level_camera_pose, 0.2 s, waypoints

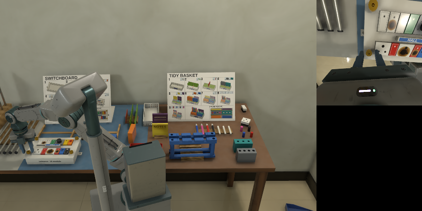R -703 990 1145, 0 100 0, 99 -1 15, 32. Base. Camera 1064, -1 54 84, 100 2 0
R324747536500600500599499515032 B500500500

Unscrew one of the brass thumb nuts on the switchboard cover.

R324748536500600501591500460032
